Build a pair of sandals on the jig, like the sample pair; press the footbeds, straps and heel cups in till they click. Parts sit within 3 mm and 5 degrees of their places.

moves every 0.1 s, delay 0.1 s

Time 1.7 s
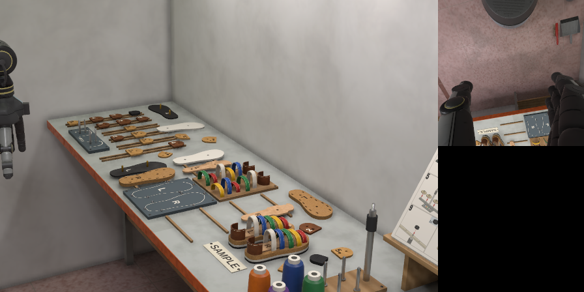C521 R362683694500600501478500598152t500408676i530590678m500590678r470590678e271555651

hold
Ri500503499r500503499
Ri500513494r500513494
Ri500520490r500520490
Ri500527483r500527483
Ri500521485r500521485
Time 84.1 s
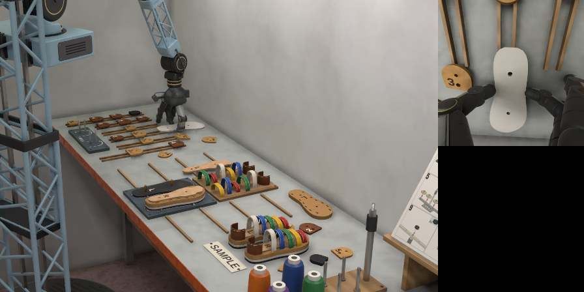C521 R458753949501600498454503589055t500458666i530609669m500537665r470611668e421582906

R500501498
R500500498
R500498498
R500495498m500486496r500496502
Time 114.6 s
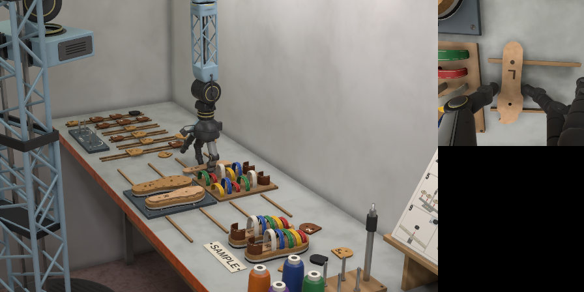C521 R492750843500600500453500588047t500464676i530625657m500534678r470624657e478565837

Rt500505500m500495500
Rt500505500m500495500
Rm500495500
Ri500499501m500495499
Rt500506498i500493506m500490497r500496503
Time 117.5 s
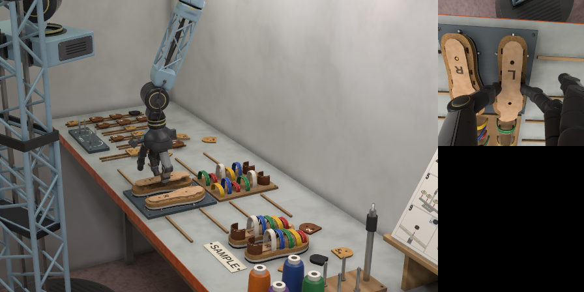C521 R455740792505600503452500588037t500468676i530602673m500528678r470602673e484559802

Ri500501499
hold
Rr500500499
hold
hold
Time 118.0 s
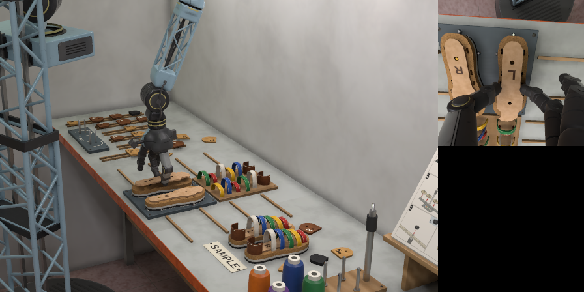C521 R455740792505600503452500588037t500468676i530602672m500528678r470601673e484559802

hold
R499501500500500499500
R499503500500500498500
hold
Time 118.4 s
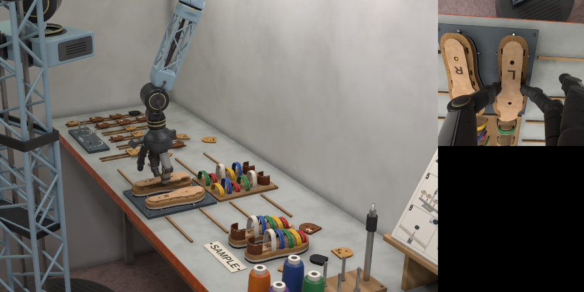C521 R455740792505600503452500588037t500468676i530603672m500528678r470602672e484560802

hold
hold
R499500500
hold
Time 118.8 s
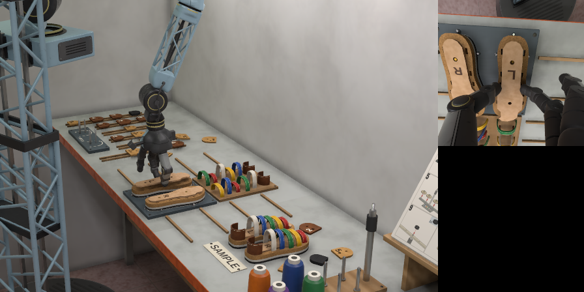C521 R455741792506600503452501588037t500468676i530603672m500528678r470602672e484561803

hold
hold
R500499500t500502499m500497499
Rt500501500m500499500
R500499500t500499500m500501500
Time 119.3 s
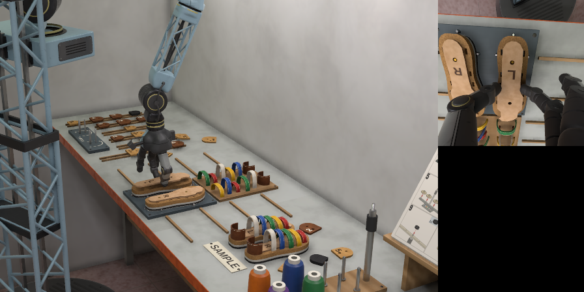C521 R455741792506600503452501588037t500468676i530603672m500529678r470602672e484561803

Rt500499500
Rt500499500m500501500
R500499500t500498500m500501500
R500498500t500495500i500510494m500505500r500510494
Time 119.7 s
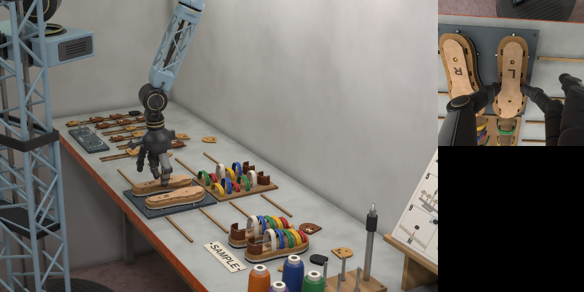C521 R455740792506600503452501588040t500467676i530603672m500530678r470602672e484561803

R500497500t500495500i500514491m500506500r500513492
R500494500i500517489r500513492
R500492500i500512491r500510493
R499493500i500508494r500509494
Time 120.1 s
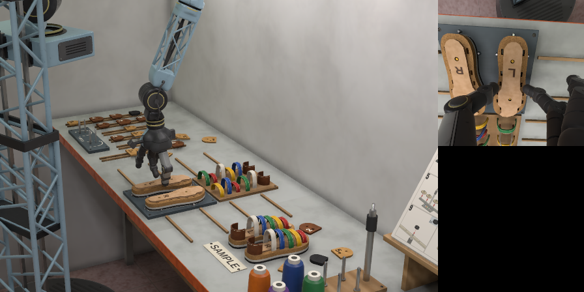C521 R455739792506600503452501588049t500463676i530616664m500535678r470614665e484559803

Ri500504496r500508494
hold
Ri500501499
hold
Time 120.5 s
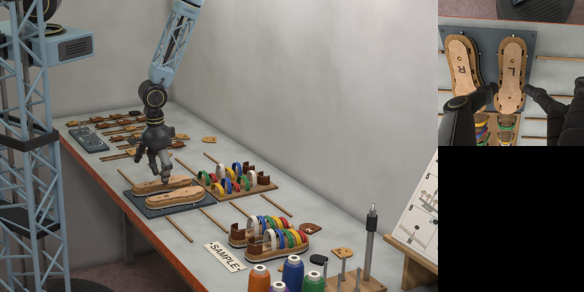C521 R455737792506600503452501588051t500462676i530623658m500536678r470624658e483558803

Ri500501499r500501499
hold
R501500500500500502500t500504500m500496500
R501500501498500505500t500507500m500493500
R501500500498500506500t500510500m500490500
R500501501t500511500m500489500
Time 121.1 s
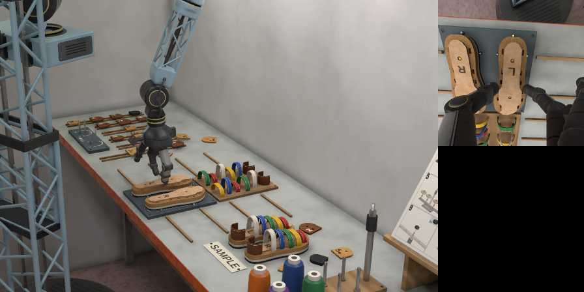C521 R455737792502600501452500588042t500466676i530624657m500531678r470623658e483556803

Rt500512500m500488500
R499501499t500512500m500489500
R499501500t500507498i500498502m500489496r500500499
Rt500501500i500500501m500499500r500501499
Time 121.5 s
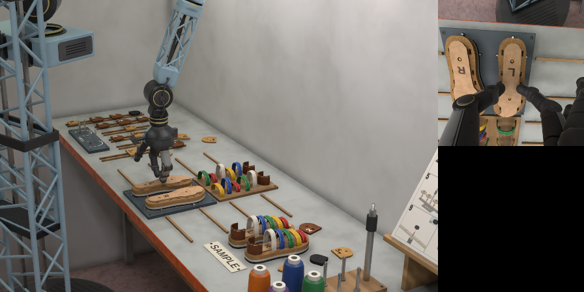C521 R455738792500600501452499588019t500478676i530625657m500519678r470623658e483556803

R499501500t500502500m500499500r500502498
Rt500505499i500499501m500494499r500503497
R499501500t500516494i500494505m500477490r500499500
Rt500501501i500500499m500501501r500504497
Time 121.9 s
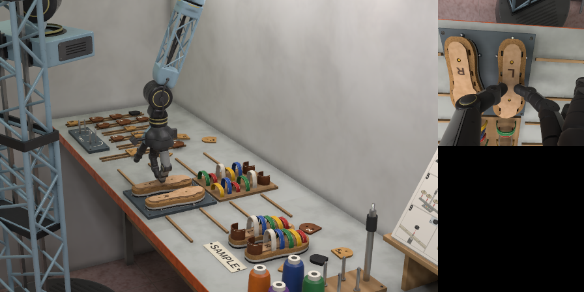C521 R454738792500600501452499588010t500482675i530624657m500514677r470621660e483557803

R499501499t500497502i500502498r500503497
Rr500506494
R499503500
R500507500r500505496
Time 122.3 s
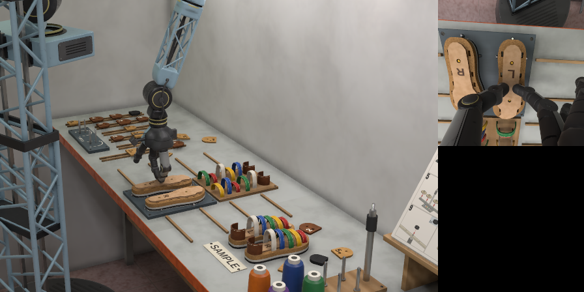C521 R454739791500600501452499588007t500484676i530624657m500514678r470619662e483558803

R500510500
R500513500
R500517501r500504496
R500520501m500499500r500502498
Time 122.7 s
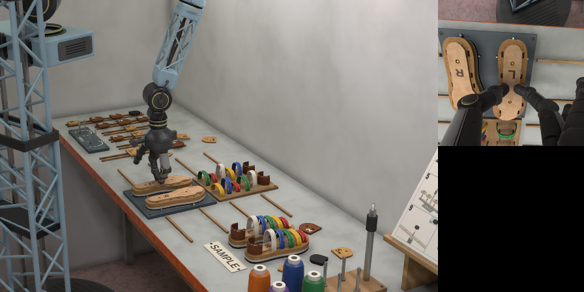C521 R454740791501600500452500588008t500484675i530625657m500516678r470622659e484559804

R500522501t500504499i500497503m500490497r500500499
Rt500512496i500494505m500478492r500498502
R499521501501500501500t500520491i500493506m500465483r500496503
R498519504t500521492i500492506m500468482r500494505
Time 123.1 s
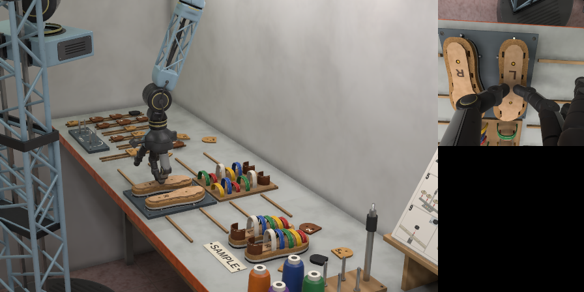C521 R455741790501600499453501588000t500487671i530622659m500509674r470619662e484560806

Rt500519493i500492506m500472483r500493505
R497517506t500518494m500473485
R497512505t500507498i500499500m500486492r500501499
R497505505t500485504i500507495m500513502r500509493
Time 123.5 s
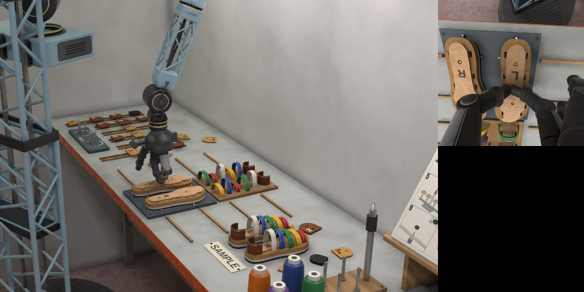C521 R455741790502600498453502588000t500489670i530613666m500506673r470611668e484561807

R497499505t500471506i500511491m500533505r500511491
R500493505t500468505i500510492m500534505r500511491
R514490507t500468504m500528503
R528489513t500486501m500513501
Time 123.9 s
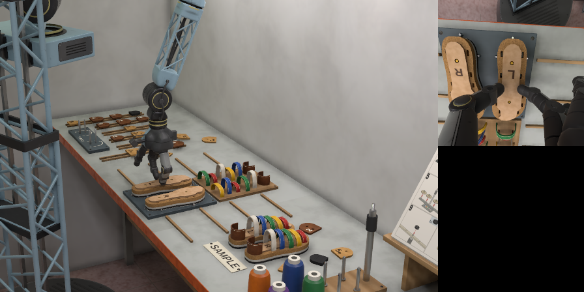C521 R454740792501600500452500588039t500468675i530622659m500530677r470621660e483559806

R541489519t500497500m500504500
R545489522t500503500m500499500
R548489523
R547489523m500499500
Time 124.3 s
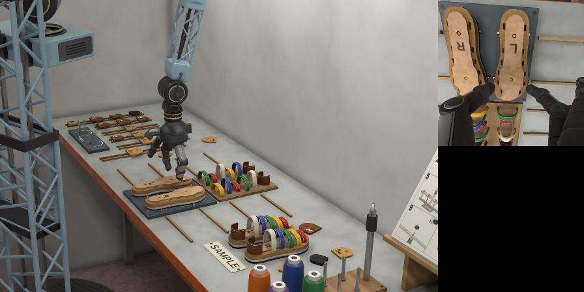C521 R470735800500600501452499588062t500456676i530624657m500541678r470625657e480549806

R548490523
R547493522
R544500521
R537507518
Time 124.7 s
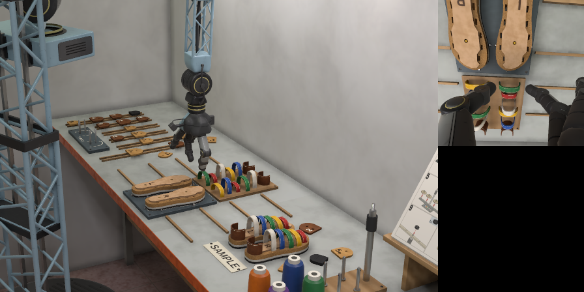C521 R489731809500600501453499588061t500457676i530624657m500541678r470625657e479547806

R524519512
R512529506
R503533502
R501529500
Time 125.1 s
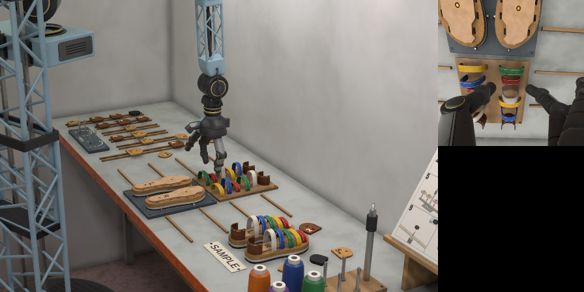C521 R498738813499600501453499588061t500457676i530624657m500541678r470625657e482554807

R499518500
R499508500
R500502500
hold
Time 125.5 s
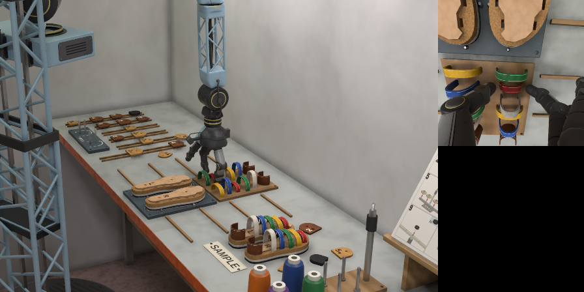C521 R498746814500600501453499588061t500457676i530624657m500541678r470625657e484561808

hold
hold
R500504501499500500500
R501508501
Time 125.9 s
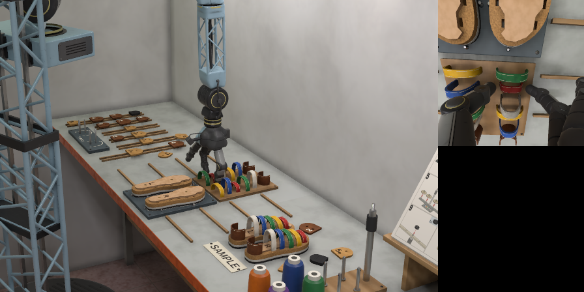C521 R498746814500600501453499588061t500457676i530624657m500541678r470625657e484562808

R501508501
R500504500
hold
hold
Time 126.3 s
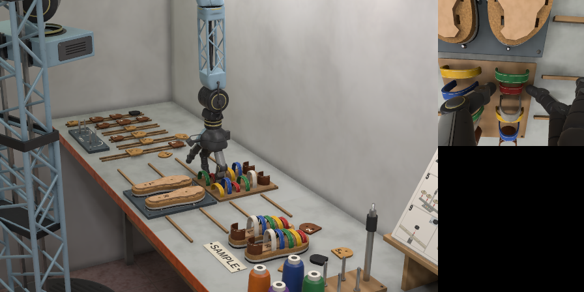C521 R498748814500600500452500588061t500457676i530624657m500541678r470625657e484563810

R500500500t500503500m500497500
R500498500t500505500m500495500
R500497500
Rt500505500m500495500
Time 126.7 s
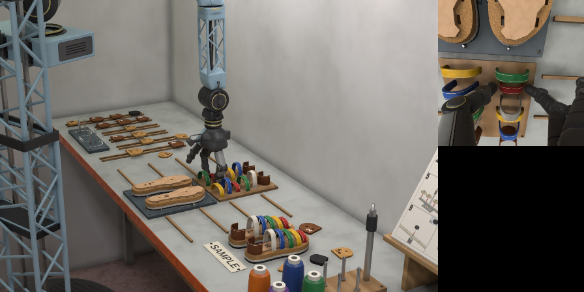C521 R498748814500600500453500588055t500460676i530624657m500538678r470625657e484563810

Rt500505500m500495500
Rt500505500m500495500
Rt500505500m500496500
Rt500505500m500496500
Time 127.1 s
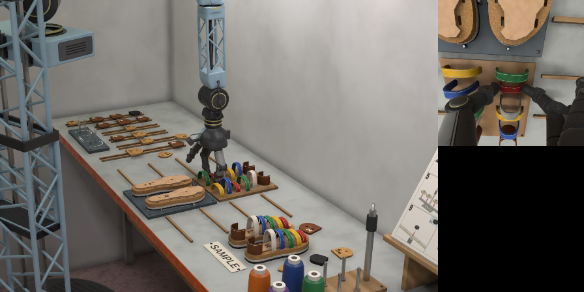C521 R498747814500600500453500588044t500465676i530624657m500533678r470625657e484562810

Rt500503499i500500501m500495499
Rt500507498i500495505m500487497r500496503
R500495500t500512496i500493506m500480494r500492507
R499489500t500513496i500491508m500480493r500493506
R500480500t500514496i500492506m500479493r500492506
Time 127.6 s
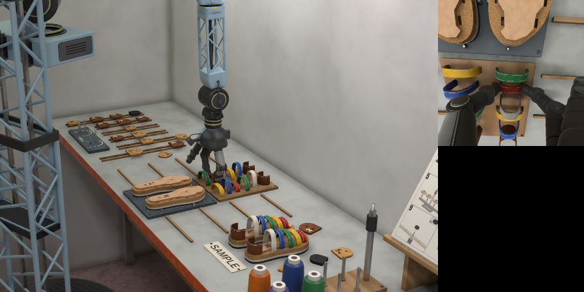C521 R498746814500600500453500588040t500467676i530619662m500531678r470620661e483561810

R499474498i500492506r500492506
R496471488i500492506m500480494r500492506
R491473477i500492505r500492505
R486479463
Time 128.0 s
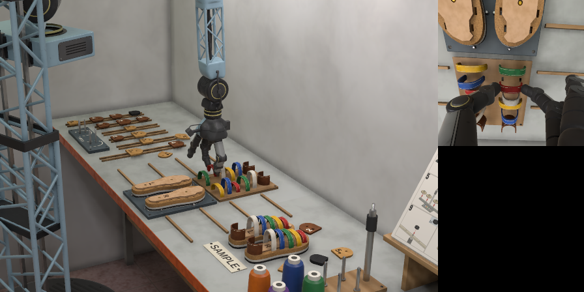C521 R498737812500600500453500588040t500467675i530611668m500530677r470612667e481553808

R483485455
R482491451i500496502r500495503
R482496451i500495503r500493504
R483502453
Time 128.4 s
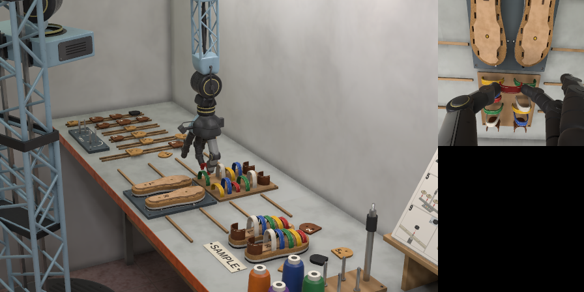C521 R492730796500600500452500588040t500467675i530604672m500530677r470605672e479545795

R485508457i500496502
R489515469
R494518483
R498514495i500498500r500499500
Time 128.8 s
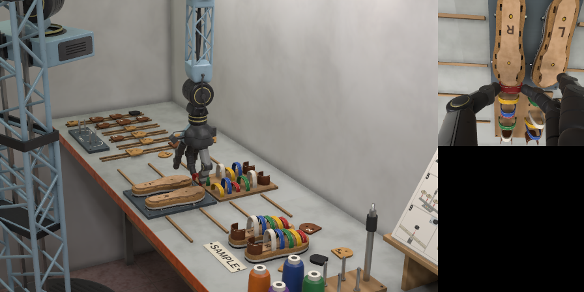C521 R486733779500600500453500588040t500467675i530599675m500530677r470599675e479548781

R499506499
R500501500i500497501r500498500
R499501500r500497501
R500501500
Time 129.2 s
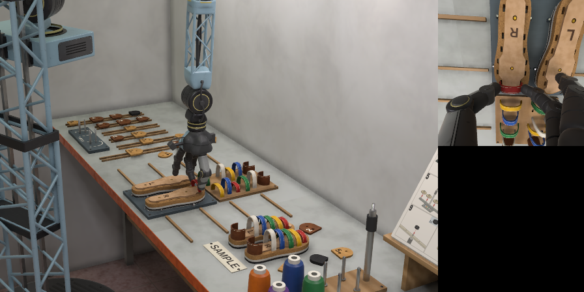C521 R486737777500600500453500588040t500467675i530596676m500530677r470597675e480551780

hold
hold
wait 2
R501501501
R501501502
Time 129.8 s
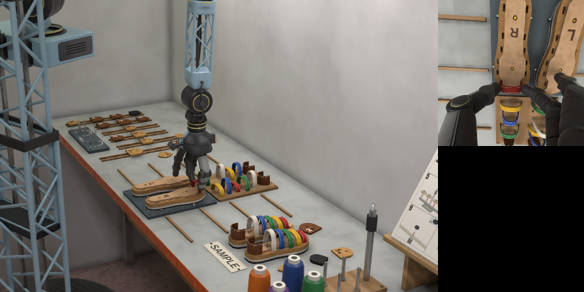C521 R486737777500600500453500588040t500467675i530595676m500530677r470595676e480552780

R501502502
R501503501
R500504500
R500505499
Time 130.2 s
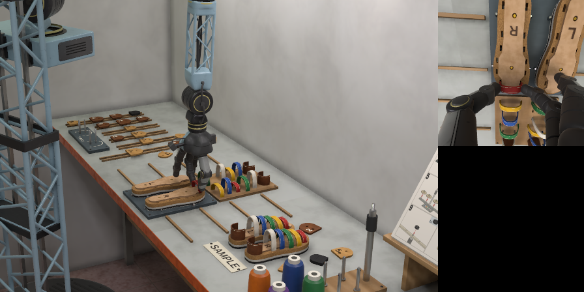C521 R486738778500600500453500588040t500467675i530595676m500530677r470595676e481552781

R500505500
R500505500
R500503500
hold
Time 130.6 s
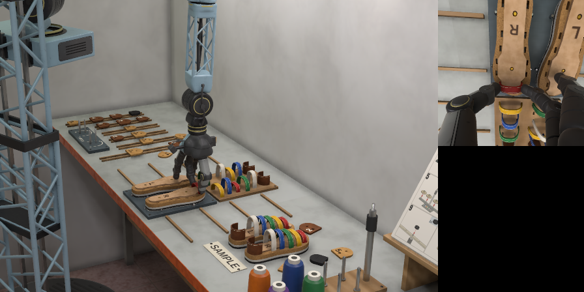C521 R486740778500600500453500588040t500467675i530595676m500530677r470595676e482555781

hold
hold
R500501500t500507498m500490497
Rt500501500m500499500
Rt500499500m500501500
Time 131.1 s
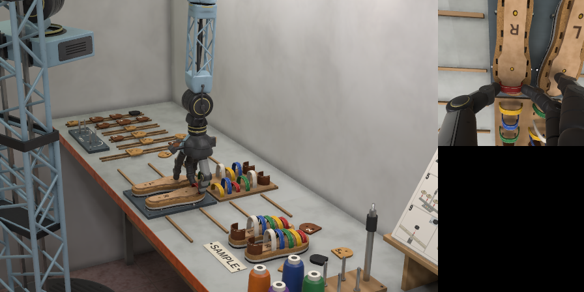C521 R486740777500600500453500588041t500467676i530595676m500531677r470595676e482555781

R500500500
R500499500t500499500
R500496500t500499500m500501500
R500488500t500495500m500504500
R500482500t500495500
